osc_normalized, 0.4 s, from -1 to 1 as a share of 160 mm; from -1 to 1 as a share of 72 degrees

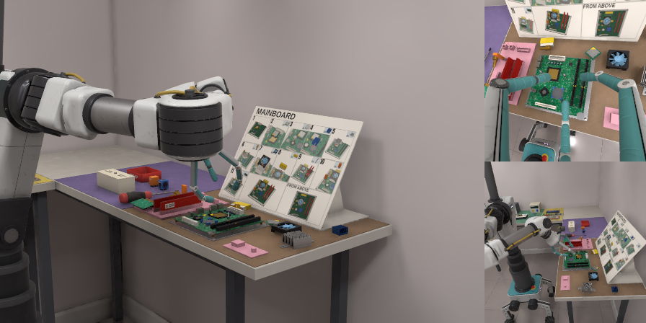R 469 -234 114, 57 24 -79, -28 -84 -46, 60, tips 0 -36 199, 32 19 200, -32 19 200. Base. Camera -540 -1380 510, 67 71 -21, 73 -69 0

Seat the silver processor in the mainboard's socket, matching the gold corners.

[-0.019, -0.173, 0.045, -0.089, -0.004, -0.015, 0.31, 0.000, 0.000, 0.000, 0.000, 0.000, 0.000, 0.000, 0.000, 0.000, 0.000, 0.000, 0.000]
